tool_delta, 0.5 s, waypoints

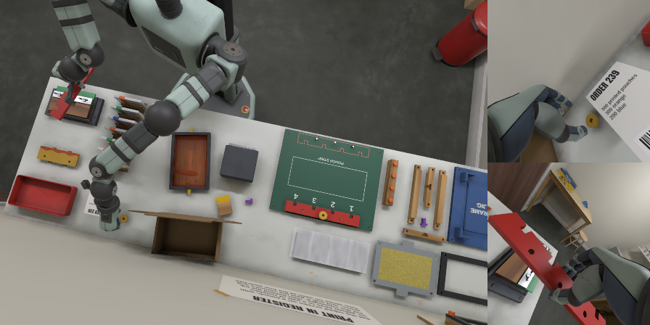R -565 933 426, -5 100 4, -90 -6 43, 32, tips 13 8 104, 18 52 105, 4 52 105, -10 52 102. L -430 1021 -28, 0 100 0, 23 0 97, 28, tips 12 -11 104, 13 -68 106, 5 -36 62, -8 -34 55. Base. Camera 1097, 1 99 16, 100 -1 0

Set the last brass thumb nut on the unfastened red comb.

R500500500500500500485t501536491i498483493m500491496r501496499 L497501535500500500501t500500500i500500500m500500500r500500499 B500500500
